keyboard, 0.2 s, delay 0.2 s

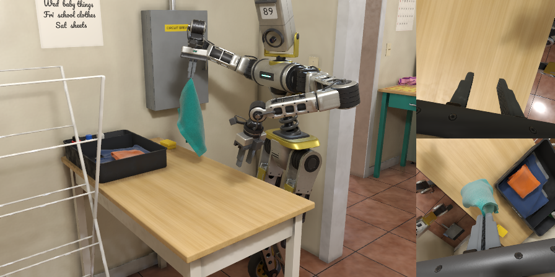R -80 221 1740, -17 98 -11, -97 -19 -13, 2. L 126 489 1368, -20 95 24, 76 0 65, 40. Base. Camera 631, 0 28 96, 100 1 0

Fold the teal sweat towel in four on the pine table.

R> d1 s1 x2 B 0 0 5.2
